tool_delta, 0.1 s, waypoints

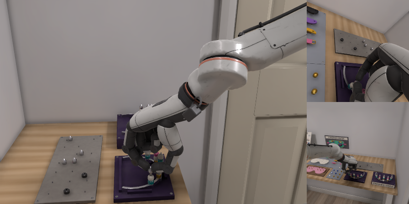R -1 392 588, -1 100 1, -89 -1 46, 0, tips 24 54 155, 26 80 157, 9 64 89, -14 60 80, -31 60 73. Base. Camera 440, 0 36 93, 100 -1 0

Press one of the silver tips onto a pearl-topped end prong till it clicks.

R501500502501501500500t501507497i501494497m500500500r500500500l501500500 B501500500
